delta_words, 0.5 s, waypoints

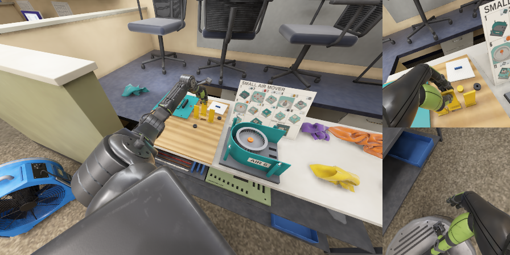R 259 923 -204, -32 69 64, 83 53 -15, 96, tips 15 -12 123, 21 106 124, 4 106 125, -13 107 122, -28 104 102. L 89 491 689, 33 94 -9, -29 1 -96, 2, tips 15 -37 124, 23 -53 126, 6 -55 125, -10 -40 60, -21 -40 55. Base. Head 50 47. Camera 1424, 0 73 69, 100 0 0

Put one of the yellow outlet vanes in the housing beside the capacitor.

R right 0 tipaway 0t500500500i500500500m500500500r500500500l500500500 L right 28 up 108 near 19 cw 1 close 2t501490496i499505498m500504499r500499497l500498497 B500500500
